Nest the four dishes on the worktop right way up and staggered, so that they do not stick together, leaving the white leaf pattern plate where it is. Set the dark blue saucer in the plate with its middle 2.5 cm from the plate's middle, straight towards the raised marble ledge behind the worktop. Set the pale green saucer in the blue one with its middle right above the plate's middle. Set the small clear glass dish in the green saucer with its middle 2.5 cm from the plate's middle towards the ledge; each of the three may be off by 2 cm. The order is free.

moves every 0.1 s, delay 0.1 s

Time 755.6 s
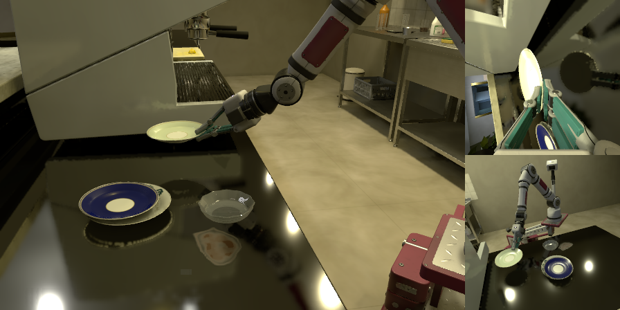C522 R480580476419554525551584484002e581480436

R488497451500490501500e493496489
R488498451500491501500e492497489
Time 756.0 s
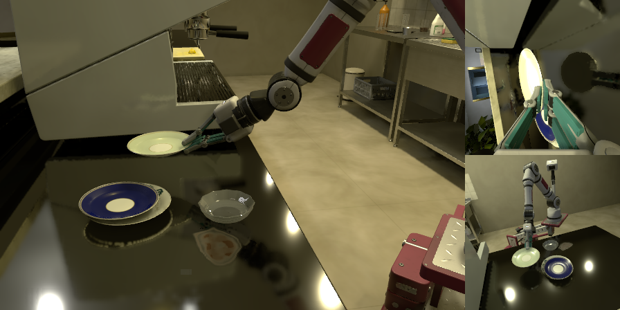C522 R475580455417554513553584491002e578478431

R489503452500491500500
R489504454500491501500
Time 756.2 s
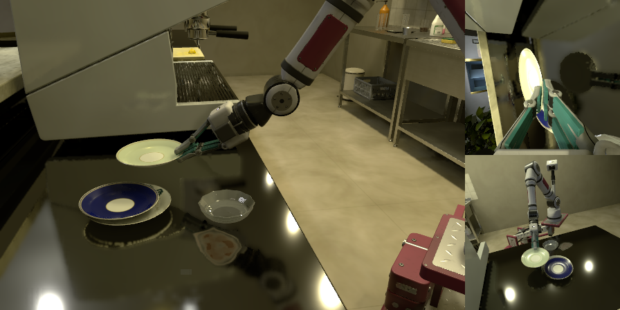C522 R472581444416554507554584496002e575478428

R490504457500491501500e487504494
R493503466500493501500e490504496
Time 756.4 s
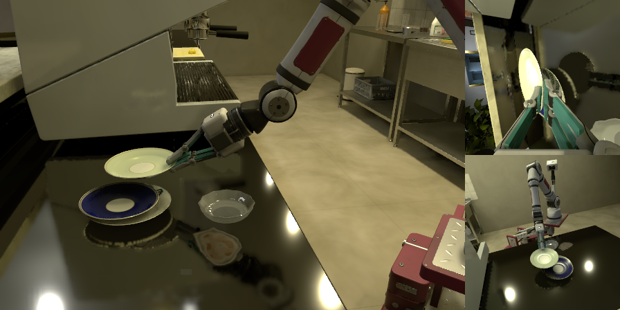C522 R470582437416554503554584498002e573478427

R496502476500495500500e492503496
R499500489e496502499
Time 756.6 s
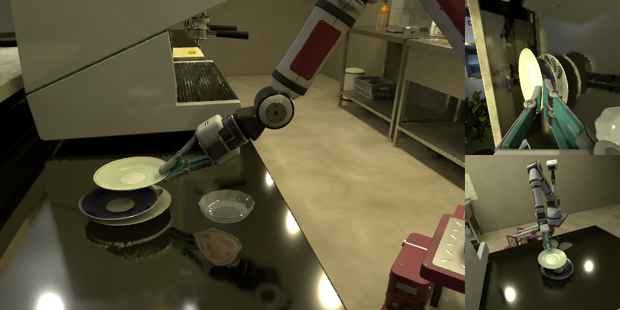C522 R467583429416554498554584501002e571479426

R500498497
hold
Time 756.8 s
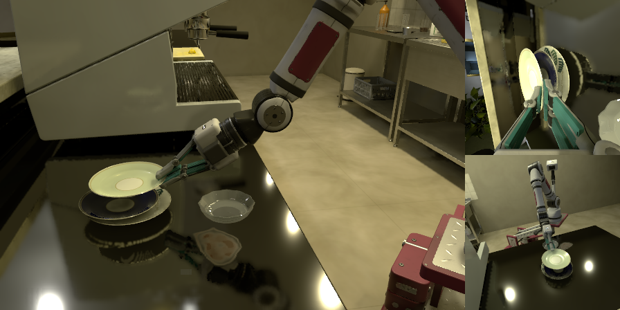C522 R467584426416554496554584503002e570479425

R501498500500500501500
hold
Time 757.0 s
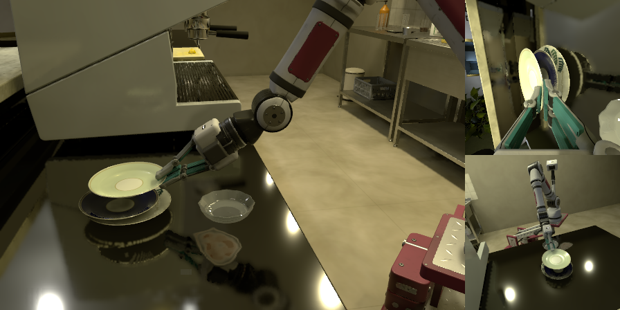C522 R467584426416554496554584503002e570479425

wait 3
R501497501
R501497502
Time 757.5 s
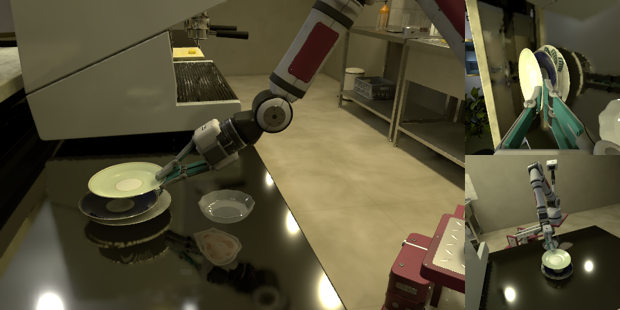C522 R467584426416554496554584503002e570479425

hold
hold
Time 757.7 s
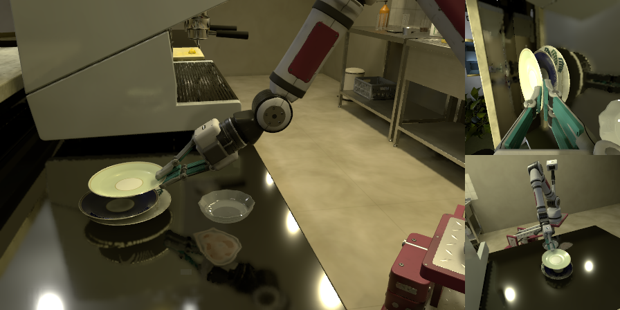C522 R467584426416554497554584503002e570479426

hold
R500504499
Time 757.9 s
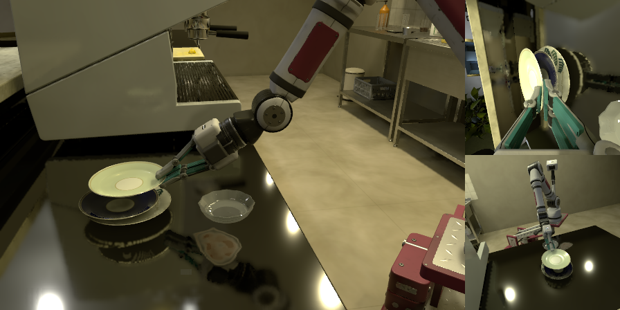C522 R467584426416554496554584503002e570479426

R498511499
R497514499
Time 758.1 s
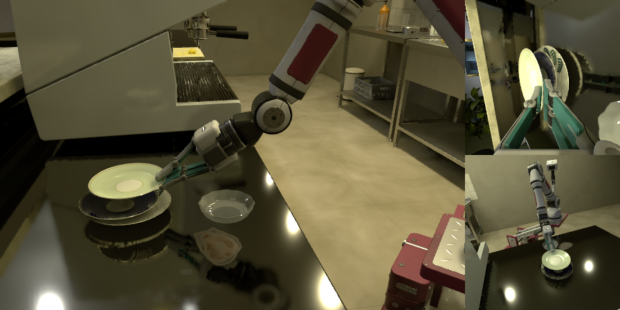C522 R466586426416554496554584503002e569480426

R498513499
R500510499
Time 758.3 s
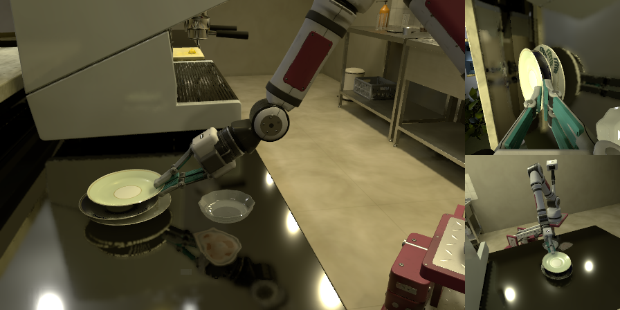C522 R465590426416554496554584503002e565483427

R501508500
hold
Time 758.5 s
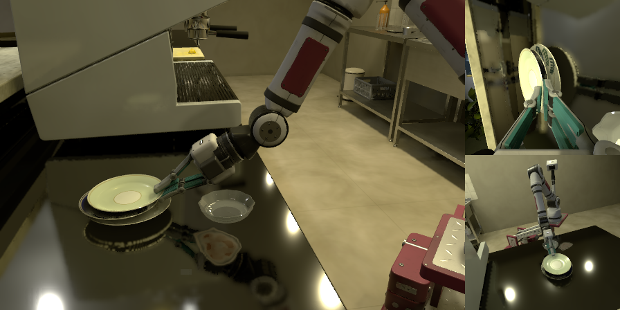C522 R465592426416554497554584503002e564485427

R501500500500500500510
R501498500500500500508
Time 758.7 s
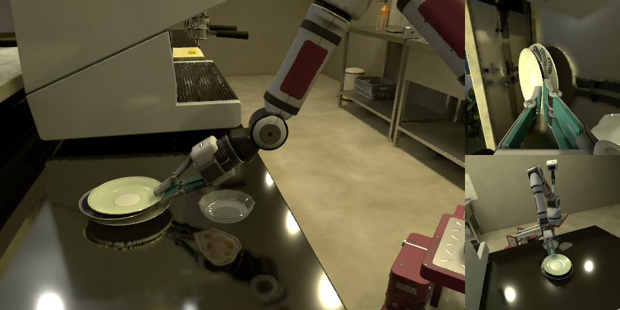C522 R465593426416554497554584503003e563485427

hold
hold
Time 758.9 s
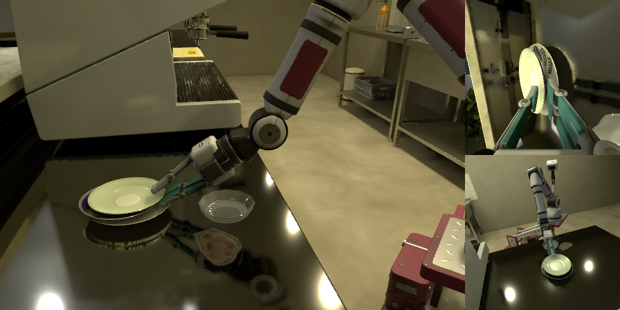C522 R465593426416554497554584503014e563485427

hold
hold
R509492501500500497506
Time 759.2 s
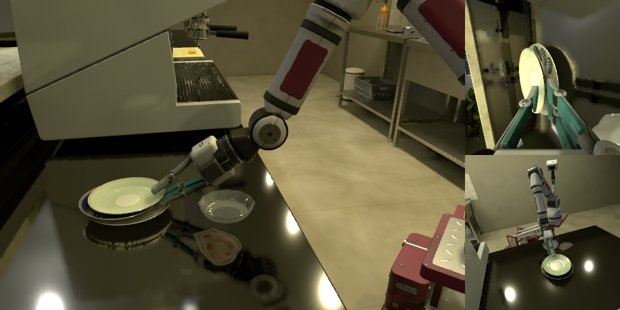C522 R465593426416554497554584503014e563485427

R516484501500500494511
R522473501500500490500
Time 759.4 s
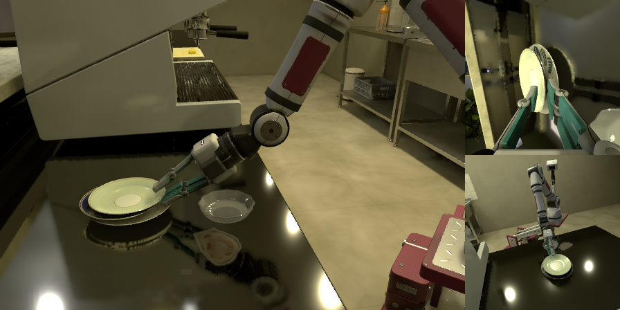C522 R467591426417556497556583503024e565484426

R525468501500500488500
R535471500500501487500
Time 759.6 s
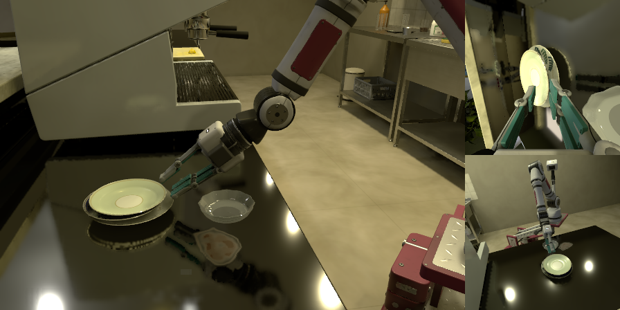C522 R473583426424564496564577502025e575475424

R544480499500503486500
R549487497500503487500
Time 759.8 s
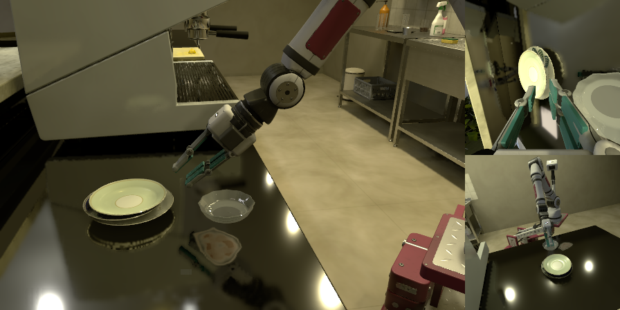C522 R480580426429570497570572502025e580472423

R552493496500503488500
R552498495500504488500
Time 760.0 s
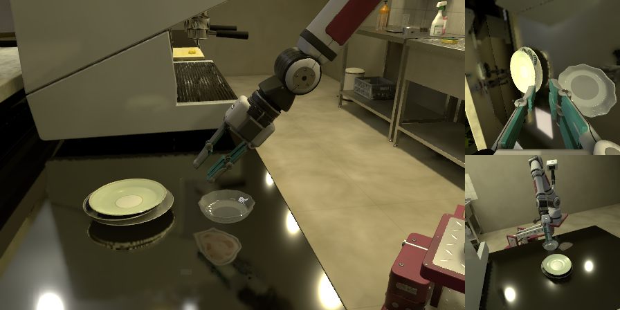C522 R491578425435576499576565500025e589468421

R552501495500504487500
R548507496500503488500
